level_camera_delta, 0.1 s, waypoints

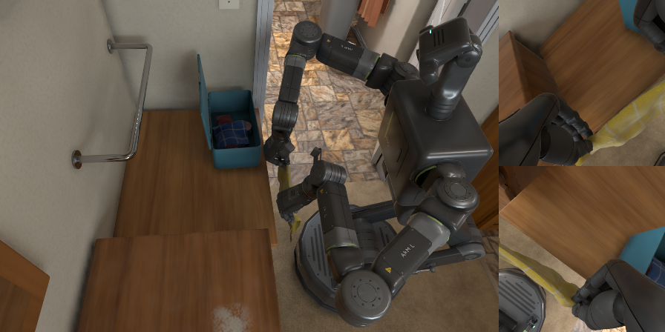R 154 893 686, 57 82 6, -82 57 -8, 0, tips 15 41 124, 21 52 126, 4 49 125, -12 47 121, -27 49 109. L 162 891 502, 21 98 0, 98 -21 -1, 0, tips 14 -37 125, 22 -51 126, 3 -49 126, -13 -47 122, -28 -49 109. Base. Camera 1021, 3 80 60, 100 -3 0

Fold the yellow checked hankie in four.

R510540500500500499500t503526488i498482492m501493496l500500500 L510540500500500500500t504471487i497515493m501510495r500499500l500499500 B500500500
